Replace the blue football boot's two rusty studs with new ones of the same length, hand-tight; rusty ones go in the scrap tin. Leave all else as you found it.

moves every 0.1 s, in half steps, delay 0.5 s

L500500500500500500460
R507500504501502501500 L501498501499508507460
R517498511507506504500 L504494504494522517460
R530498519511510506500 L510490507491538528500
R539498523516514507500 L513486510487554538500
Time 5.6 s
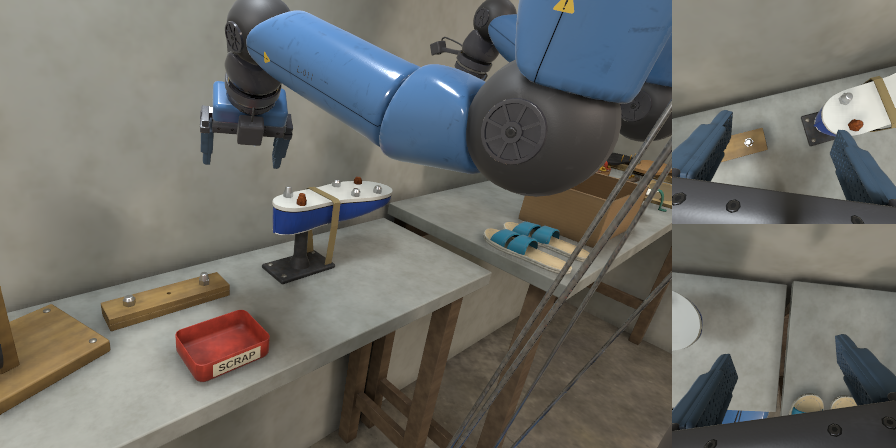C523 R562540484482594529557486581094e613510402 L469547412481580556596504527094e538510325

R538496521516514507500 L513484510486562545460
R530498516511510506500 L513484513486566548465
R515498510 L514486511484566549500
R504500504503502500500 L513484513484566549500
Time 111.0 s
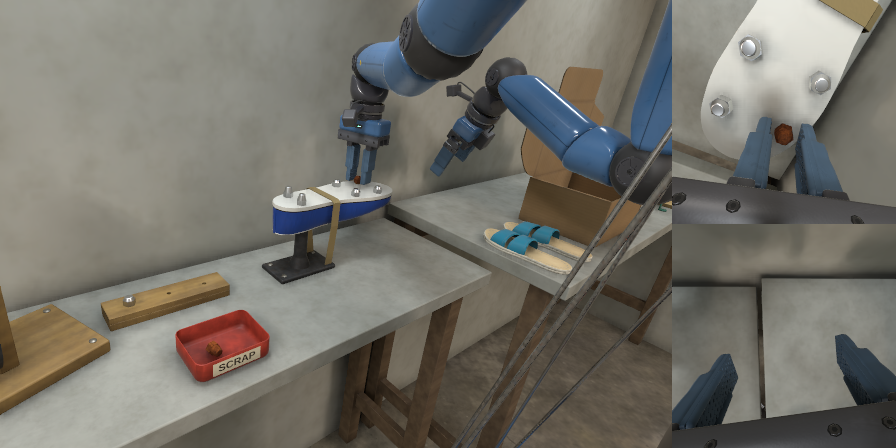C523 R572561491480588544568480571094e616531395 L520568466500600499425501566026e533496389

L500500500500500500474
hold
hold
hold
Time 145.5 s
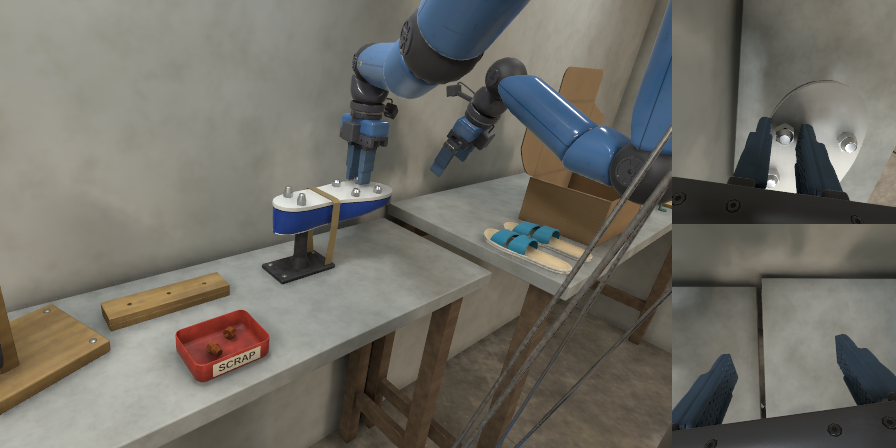C523 R572561491480588544568480571094e616531395 L520568466500600500566500425026e533497388

hold
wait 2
L500500500500508500500
L500500500500546500500
L500500500500588500500
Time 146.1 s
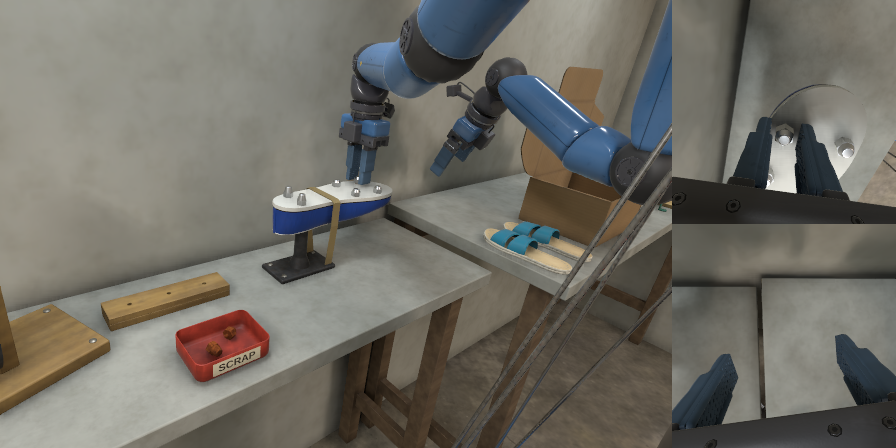C523 R572561491480588544568480571094e616531395 L520568466500600500569500428020e533497389

L500500500500606500500
L500500500501610499500
L500500500501610499500
L500500500500608500500
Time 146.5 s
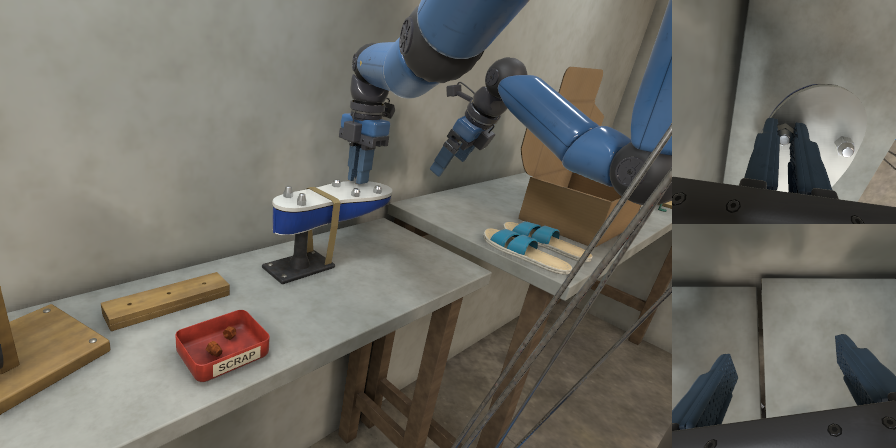C523 R572561491480588544568480571094e616531395 L520568466500600500567500426015e533497389

L500500500500608500500
L500500500500608500500
L500500500500610500500
L500500500500610500500
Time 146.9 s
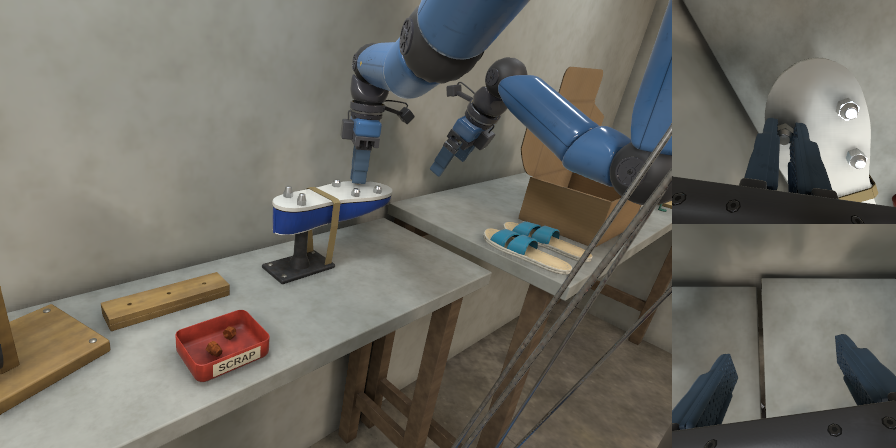C523 R572561491480588544568480571094e616531395 L520568466500600500499500400015e533497388

L500500500500610500500
L500500500500608500500
L500500500500608500500
L500500500500610500500
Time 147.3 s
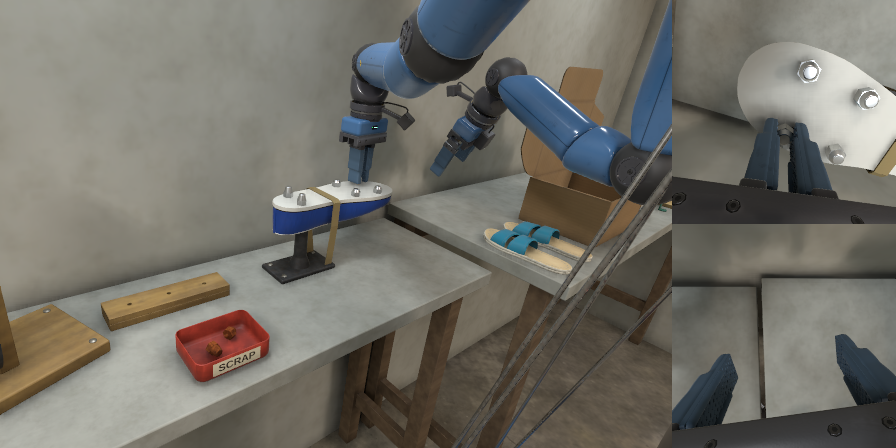C523 R572561491480588544568480571094e616531395 L520568466500600500425500434015e533497388

L500500500500610500500
L500500500500608500500
L500500500500608500500
L500500500500610500500
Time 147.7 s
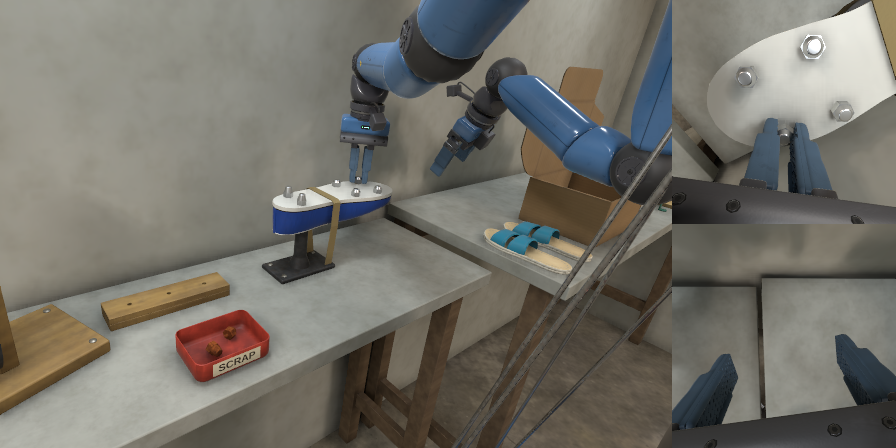C523 R572561491480588544568480571094e616531395 L520568466500600500401500511015e533497389

L500500500500610500500
L500500500500602500511
L500500500500562500500
L500500500500522500500
